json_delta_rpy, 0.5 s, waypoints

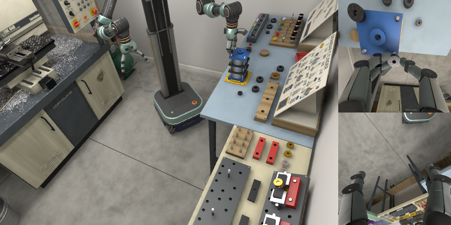R 437 -363 1097, 12 2 -99, 0 100 2, 126, tips 0 -75 146, 12 74 147, -12 74 147. L 600 173 1065, 0 1 -100, 62 -78 0, 19, tips 0 19 145, 12 -16 146, -12 -17 147. Base. Camera 1553 -525 1866, -65 17 -74, 41 90 -15

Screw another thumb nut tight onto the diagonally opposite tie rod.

{"right": {"position": {"x": 0.2, "y": 0.2, "z": 0.0}, "rotation": {"roll": -0.1, "pitch": 0.0, "yaw": 0.0}}, "left": {"position": {"x": 5.2, "y": 5.2, "z": -16.6}, "rotation": {"roll": -0.3, "pitch": 0.3, "yaw": 0.0}, "grip": 0.03, "thumb": {"thumb_x": 0.0, "thumb_y": -9.2, "thumb_z": -3.7}, "index": {"index_x": 0.0, "index_y": 8.6, "index_z": -2.8}, "middle": {"middle_x": 0.0, "middle_y": 7.6, "middle_z": -2.2}}}
